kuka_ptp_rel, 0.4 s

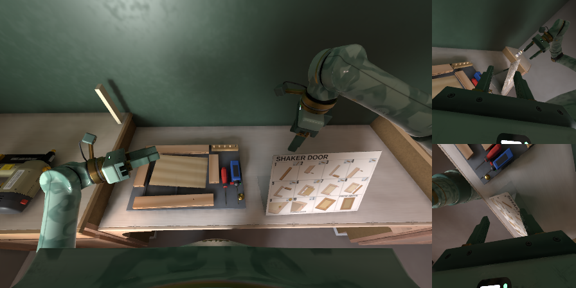R joints 67 49 -62 116 127 -131 38, 403 -228 1164, 1 0 -100, 94 -34 0, 66. L joints -11 14 16 121 118 -87 169, 365 186 1138, 47 -88 -12, -74 -46 49, 44. Torso joints 504. Base. Head 0 53. Camera 99 3 1534, 60 0 -80, 0 -100 0

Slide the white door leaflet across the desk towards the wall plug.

R: PTP_REL {A1 0.29, A2 -0.36, A3 -0.30, A4 -0.09, A5 0.11, A6 -0.16, A7 0.43}
L: PTP_REL {A1 0.03, A2 0.21, A3 0.23, A4 -0.32, A5 0.48, A6 -0.11, A7 -0.16}
SET_base({forward -20.1, left -79.1, turn_left -13.16})
